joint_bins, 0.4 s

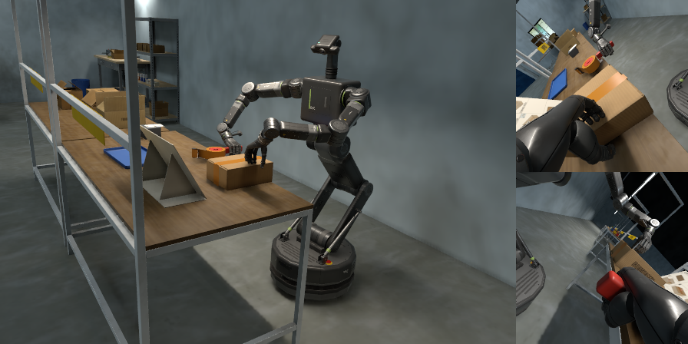R joints 67 71 -112 79 -11 55 50, 357 -344 768, 10 36 -93, 10 92 37, 0, tips 15 58 98, 20 34 73, 4 33 73, -9 28 72, -20 29 86. L joints 68 22 -60 61 95 -78 -65, 552 77 899, 1 -2 -100, 8 100 -2, 52, tips 15 -13 125, 21 -80 125, 4 -81 125, -13 -81 122, -27 -83 110. Torso joints 307. Base. Camera 1749 1499 1491, -61 -72 -32, -77 63 5

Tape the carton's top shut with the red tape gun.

122 123 129 122 132 128 122 0 128 128 128 128 128 128 128 128 128 128 128 128 128 128 128 128 128 128 128 128 128 128 140 128 128 128 128 128 128 128 128 128 128 128 128 128 128 128 128 128 128 128
